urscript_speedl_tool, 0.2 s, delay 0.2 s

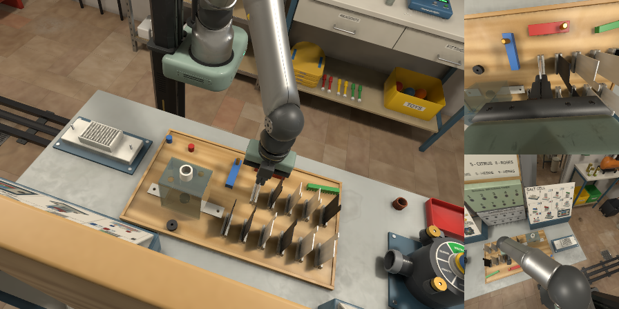R 159 651 394, 0 100 -1, 96 0 -28, 1. Base. Camera 757, 10 81 58, 99 -13 0

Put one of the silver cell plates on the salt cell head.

speedl(in_tool([0.003, -0.089, -0.114, 0.02, 0.03, 0.57]), a=5)
rq_move(255)
set_base([0.000, 0.000, 0.00])
